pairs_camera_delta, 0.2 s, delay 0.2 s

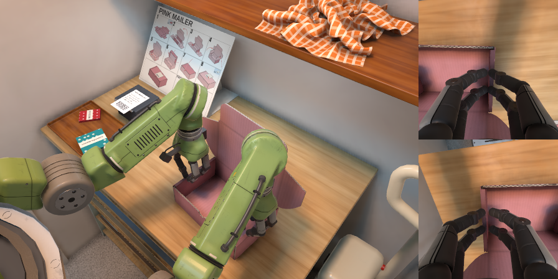R 100 202 767, 0 70 71, -68 -52 52, 5, tips 18 -12 146, 18 9 147, -18 9 147, -18 -13 146. L -46 90 877, 0 70 71, -67 -53 52, 0, tips 18 7 147, 18 -9 147, -18 -8 148, -18 6 147. Base. Camera 1580, 0 -70 -71

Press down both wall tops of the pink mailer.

R: position x=-1 y=+10 z=+9 rotation rx=+0.0 ry=+0.0 rz=+0.1 grip=-5 thumb thumb_x=+0 thumb_y=+5 thumb_z=+0 index index_x=+0 index_y=-5 index_z=+0 middle middle_x=+0 middle_y=-4 middle_z=+0 ring ring_x=+0 ring_y=+1 ring_z=+0 | L: position x=-1 y=+10 z=+9 rotation rx=-0.1 ry=+0.0 rz=+0.1 grip=+1 thumb thumb_x=+0 thumb_y=-18 thumb_z=-10 index index_x=+0 index_y=+27 index_z=-15 middle middle_x=+0 middle_y=+29 middle_z=-17 ring ring_x=+0 ring_y=-27 ring_z=-16 | base forward=+0 left=+0 turn_left=+0.0
